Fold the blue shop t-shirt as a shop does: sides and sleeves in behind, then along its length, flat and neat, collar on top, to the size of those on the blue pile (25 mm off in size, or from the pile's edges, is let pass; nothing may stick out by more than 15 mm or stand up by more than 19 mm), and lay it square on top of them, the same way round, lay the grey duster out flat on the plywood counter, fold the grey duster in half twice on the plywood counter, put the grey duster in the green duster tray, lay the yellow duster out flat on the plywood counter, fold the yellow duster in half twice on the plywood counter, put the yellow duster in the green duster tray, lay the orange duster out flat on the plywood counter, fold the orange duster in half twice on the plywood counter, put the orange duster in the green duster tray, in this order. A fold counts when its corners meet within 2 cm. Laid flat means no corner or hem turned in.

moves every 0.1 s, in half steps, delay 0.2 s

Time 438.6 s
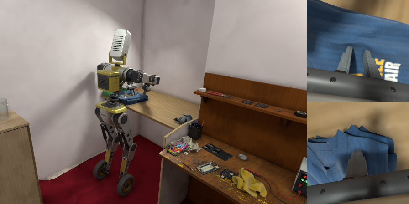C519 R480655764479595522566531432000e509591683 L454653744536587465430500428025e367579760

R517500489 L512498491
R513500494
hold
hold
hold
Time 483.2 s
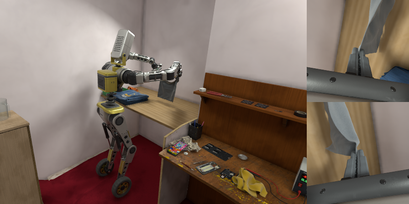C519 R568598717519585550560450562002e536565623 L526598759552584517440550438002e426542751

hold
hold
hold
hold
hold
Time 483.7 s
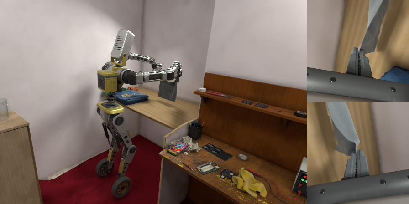C519 R568598717519585550560450562002e536565623 L526598759552584517440550438002e426542751

hold
hold
hold
hold
hold
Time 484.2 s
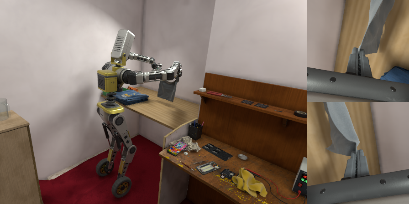C519 R568598717519585550560450562002e536565623 L526598759552584517440550438002e426542751

hold
hold
hold
hold
hold
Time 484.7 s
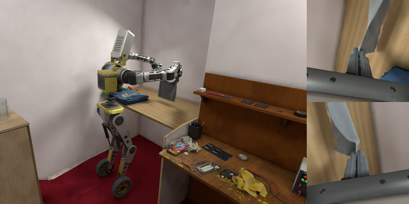C519 R568598717519585550560450562002e536565623 L526598759552584517440550438002e426542751

hold
hold
hold
R497514490 L491514495
R491528482 L482528490
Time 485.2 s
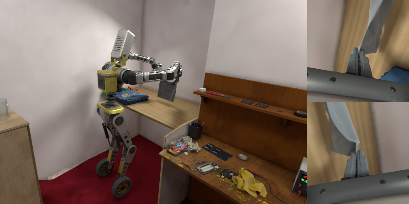C519 R568598717519585550560450562002e536565623 L526598759552584517440550438002e426542751

R485534476 L476532483
R478532471 L472530477
R472528465 L466530469
R463528459 L463526461e477498511
R457528455 L458526456
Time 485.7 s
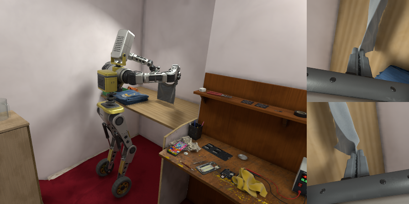C519 R565606712519584550560449562002e537569616 L520606755552584517440550438002e422542753

R453528452e499506442 L453530452
R454534450e496504446 L452534449e479506512
R454538450 L454538450e482516515
R453542452 L453544452
R454546450 L453546452
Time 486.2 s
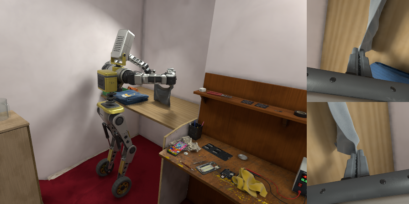C519 R552614699520584550560449562002e537571601 L508614742552584517440550438002e416541755

R455548452 L454546450
R457546455 L455546452
R457548455 L458548456
R458548456 L458550456
R460548456 L460548456e520526503
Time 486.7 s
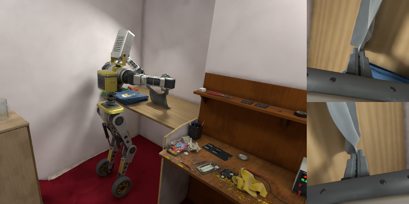C519 R540626686519585550560450562002e534576588 L495626729552584517440550438002e415545758

R460550456 L460548458e523528502
R460550456 L458550457
R460552458 L458552456
R460552458 L460552456
R460550458 L462550459
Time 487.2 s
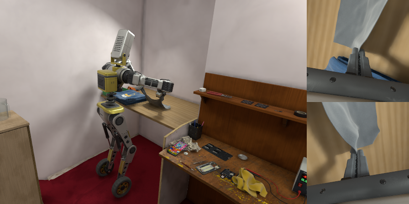C519 R529640674519585550560450562002e530580578 L484640718552584517440550438002e421553759

R463548461 L463548461
R468546465 L468546465e531546492
R473540469 L473540469
R476536472 L475536474
R476532477 L476532477
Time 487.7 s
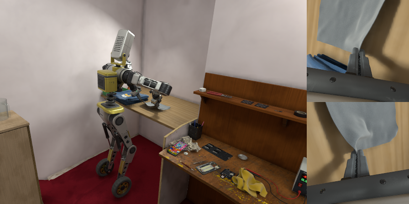C519 R518653664519585550560450562002e526584571 L474653707552584517440550438002e429568758

R480530480 L478530477e508548496
R483526481 L481526481e499554497
R483524481 L484524484e499546496
R484520484 L486520485e505534491
R488514487 L488516485
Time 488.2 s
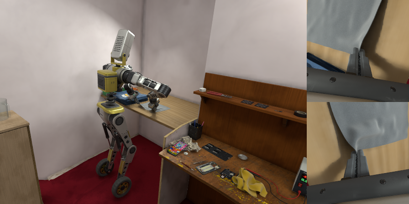C519 R513661658519585550560450562002e524586568 L468661701552584517440550438002e432580756

R493508491 L493508491
L496502499
hold
hold
hold
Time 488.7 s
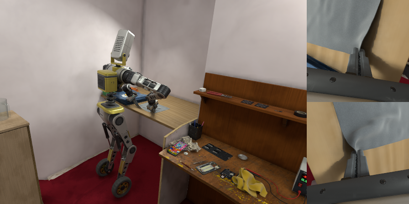C519 R510664656519585550560450562002e523587567 L466664699552584517440550438002e433586754

hold
R502500501
hold
R502500501
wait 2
R501500498498502499500 L497500501504498501500
R500500494499502497500 L492500504507496505500
R501500492499502497500 L490500505506494506500
R501500492497502497500 L492500504506496506500
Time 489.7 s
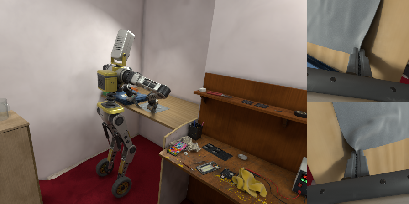C519 R511664656519585549560450562002e523587567 L466664699552584518440550438002e434586754

R501500492497502497500 L492502504506496506500
R501500492497502497500 L492502504506494506500
R501502492497502497500 L490500505506494506500
R501502492497502497500 L490500503506496506500
R501500496499502497500 L495500502
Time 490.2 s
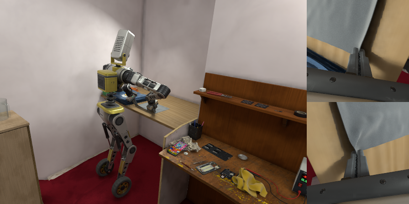C519 R511664653523586547560450562002e522587566 L463664700545585525440550438002e436587752

L499500502501498503500
hold
L499500502502500501500
hold
R502500501500500500510 L500500500500500500510
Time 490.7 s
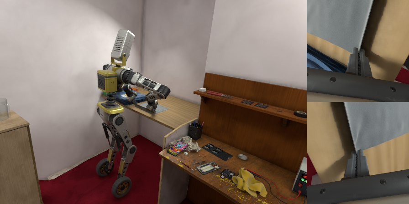C519 R511664652524586545560450562002e522588566 L462664701542586528440550437002e437587751

R504498501500500500508 L501500503500500500508
R504496506500500500508 L504498506500500500510
R504496506 L506496506
R505496504 L503494503
R506496496495502502500 L496494505497500503500
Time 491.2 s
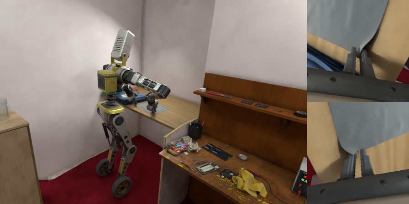C519 R512664653525586545560450562020e523587567 L463664701542586529440550438018e437587751

R508494490490502503500 L491494507495498509500
R512492485488502504500 L483492511492498510500
R516492480486502504500 L478492514492500510500
R515490482486504504500 L480490514494498511500
R514486486487504506500 L485488512494498511500e479472516
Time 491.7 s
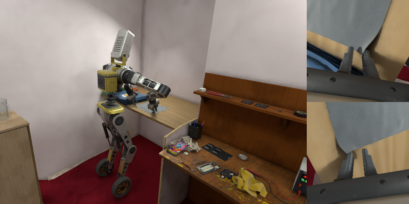C519 R514662651523589540562455564020e523586566 L461662703537589526438545436020e434583755

R510476495487502506500 L497478509492498512500e483460513
R509468503485502507500 L503468510491498514500
R509464510485502507500e518490526 L509462512490500516500
R514464515487500508503e521482531 L514462515491500514503
R515472518488500509500e518492532 L517472517492498512500
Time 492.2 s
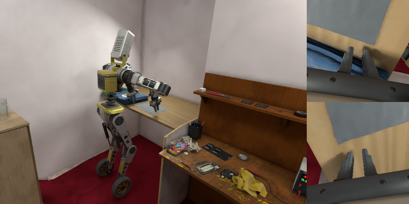C519 R517657649519594527566467568020e524583567 L458657707527594520435533432020e427574759

R518480521489500507503e520494535 L521480518492498510503
R518486526489500507500e521500537 L526486522493500508500
R520488533491500507504e521500543 L530488523493500508504
R523490538491500507500e521500548 L534488525492500510500
R525488543492500506503e521498554 L539488529492500510503
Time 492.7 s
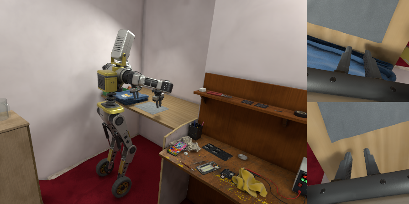C519 R522650654512598516568480571026e529581576 L464650711516598513432520430026e422566761

R526490547492500506500e520494562 L542490532493500508500
R527490550490502505503e519496566 L547492534493500508503
R529494555489502507500 L551494535493500508500
R532496560491500507504 L555496536493500508504
R532496564492500506500 L560498540493500508500
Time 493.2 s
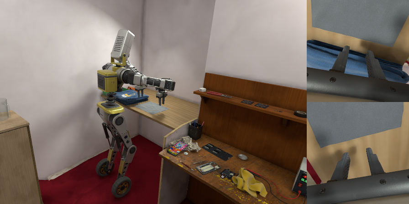C519 R528647666506600507569491572036e535580591 L475647719507600506431509428036e421564761

R531496562492500506500 L558498540495500509500
R519498541 L536498523496500505500
L512500508
L500500500
hold
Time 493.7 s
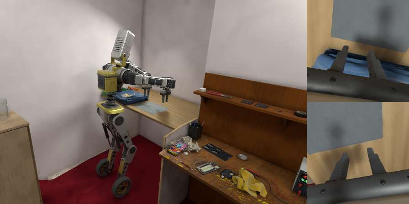C519 R536646681500600500569500572040e537581610 L489646728500600499430499428040e427567759

hold
hold
R513516517499500502500 L517514517
R527532533 L532530535499500502500e520518490
R531538539497500501500 L535538538
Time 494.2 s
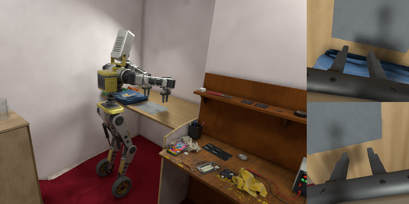C519 R536646681500600500569500572040e537581609 L489646728500600500430500428040e427568759

R528534535 L530536534499500502497
R522532529499500502500 L526534528499500502497
R518530526499500502497 L524532523497500501500
R514532520 L517530519
R512530515498500499500 L512530513
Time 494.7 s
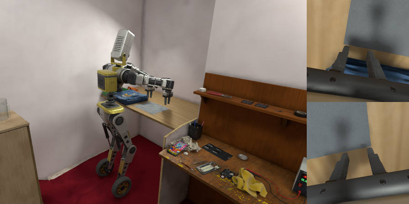C519 R543655690498600498569502572040e536585620 L497655737498600499430498428037e433574755

R508530507 L507530509500500500500
R505530504 L505532504
R504528501 L503528503
R499524502 L501524503
R499518502 L499516502
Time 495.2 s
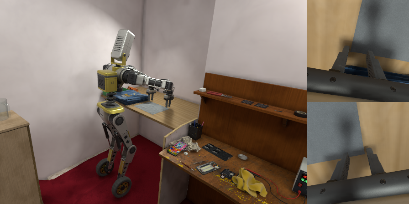C519 R546663693498600497569504572037e534590626 L500663740497600497430496428037e436581753

R500512500e499500502 L500512500
R500508500e501496504
L500506500
R502502501
hold
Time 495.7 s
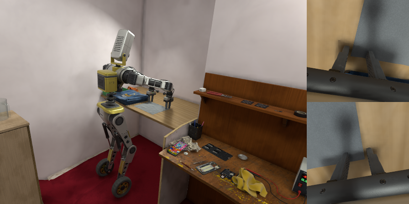C519 R546668693498600497569503572037e533591627 L501667741498600498431497428037e436584752

R500502500
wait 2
R500504500
R500504500500500500495 L501506498500500500494
R499506497 L497506497e500494500
R498506495500500500493 L496506494499500502494
R496504494 L494506494
R496506494499500502494 L494506494500500500494
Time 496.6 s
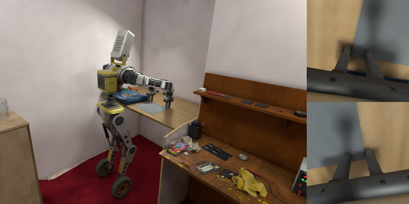C519 R546668693498600497569503572032e533591627 L500667740498600498431497428031e437583752

R494506494 L494506494
R494506494500500500494 L494506494500500500494
R494506492 L492506493
R494506492500500500496 L493506495499500502496
R494506492 L493506495
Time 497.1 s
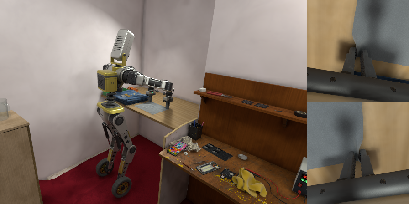C519 R545668692498600498569503572013e534591626 L499667739498600498430497428013e436582753

R496506494500500500497 L493506495500500500497
hold
R499506497497500501506 L496506499499500502505
R499506497
R499506497500500500495 L498506499499500502495
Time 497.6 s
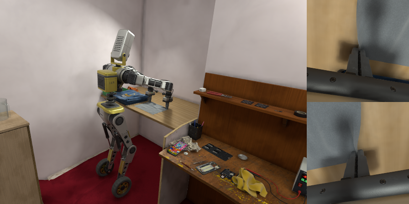C519 R544668691498600498569503572003e534591624 L498667738498600498430497428003e435582754

hold
L498506499
hold
hold
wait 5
R498500499500500500500 L496500499501500498500
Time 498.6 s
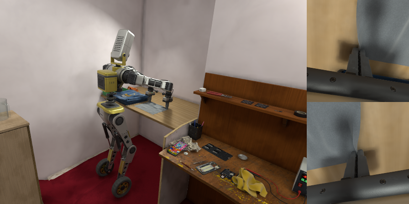C519 R544668690498600498569503572002e534591624 L498667738498600498430497428002e435582753

R499492497503500499500 L496492499
R497484497503500497500 L497484497503500497500
R495478496506500496500 L496480494504500495500
R492478493506500496500 L492478493504500495500
R491478490505500498500 L491476490504500495500
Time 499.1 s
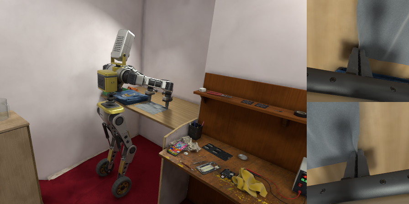C519 R543665690499600500569501572002e535590622 L497665737500600499430499428002e434580754

R488476485505500498500 L486476485504500495500
R483474481506500496500 L483476481504500495500
R478474477506500496500e505492480 L478476477506500494500e487470508
R475476474506500496500e503486461 L475476474506500494500e488468504
R473480469508500494500e503484456 L471478468505500493500
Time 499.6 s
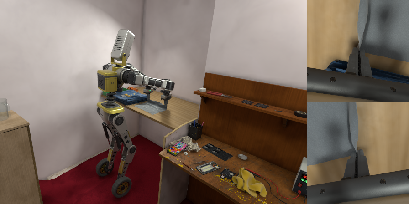C519 R539659686503600505569494572002e536587614 L494658733505600503430506428002e430575757

R470480466508500494500e500488451 L468480465505500493500
R467484463506500496500e498494451 L464484464506500494500
R465488460506500496500e497496450 L465486462506500494500
R462492459506500496500e495494454 L463492459506500494500
R462494459508500494500 L462494459506500494500
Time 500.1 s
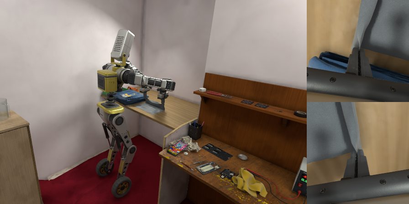C519 R531653677508599512569486571002e537584602 L485653724512599509431515429002e427568759

R463498459508500494500 L462498459505500493500
R463504459506500496500 L463504459505500493500
R465508462506500496500 L465508462506500494500
R468510465506500494500 L466510465506500494500
R471514468508500494500 L471514468505500493500
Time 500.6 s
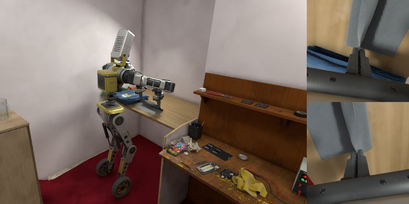C519 R521652666514597518568477570002e534583590 L475652714518597514433523430002e427566759

R476516472508498496500 L474516472505500493500
R479518476506498496500 L477520475506502496500
R481520481506500496500 L481520481506502496500
R484522484506500496500 L484522484506500496500
R488522487506500496500 L489522488505500493500
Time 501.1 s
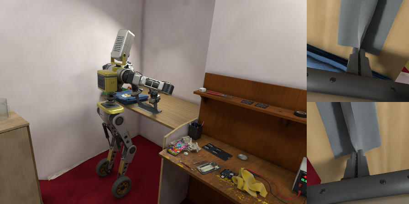C519 R514657659518595525566470569002e531586581 L467657706524595519433530432002e431571756

R493520491506500496500 L493520491504500495500
R496518494504500495500 L494518494504500495500e514512490
R497518497503500497500 L497516497504500495500e511510493
R496516499503500499500 L498514499503500497500
R498508499503500499500 L498510499
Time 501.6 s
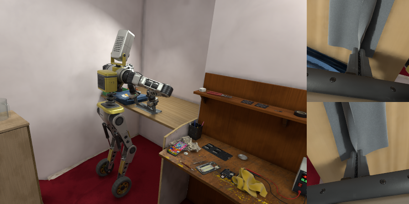C519 R511662656522593529565464567002e529589578 L465662703529593522435536433002e436577754

hold
hold
hold
R501502498 L502502501
R499502497500500500510 L502502501500500500510
R498502499500500500508 L499502502500500500508
